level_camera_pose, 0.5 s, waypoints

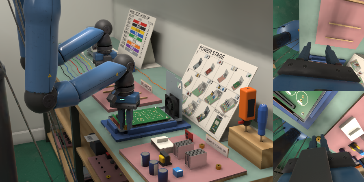R -55 622 1409, 0 100 0, 96 0 -30, 16. L -148 568 1781, 0 100 0, 93 0 36, 50. Base. Camera 704, -1 33 94, 100 3 0
R486655602500600500596500470016 L463642695500600500593500536050 B500500500

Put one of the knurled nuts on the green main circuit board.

R486656610500600500580500560009
